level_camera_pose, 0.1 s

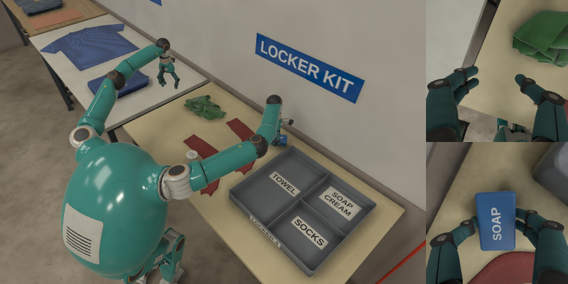R 301 1032 1017, 19 98 -5, -24 0 -97, 56, tips 0 -37 145, 12 35 146, -12 35 146. L -272 890 1324, 0 100 0, 90 0 -44, 63, tips 0 40 146, 12 -40 146, -12 -40 146. Base. Camera 1856, -2 72 70, 100 3 0
R575758504519598495476500403056t500500500i500500500m500500500 L432722581500600500590500456063t500500500i500500500m500500500 B500500500

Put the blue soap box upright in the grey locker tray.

R575758504519598495476500403039t500529491i500479495m500479495
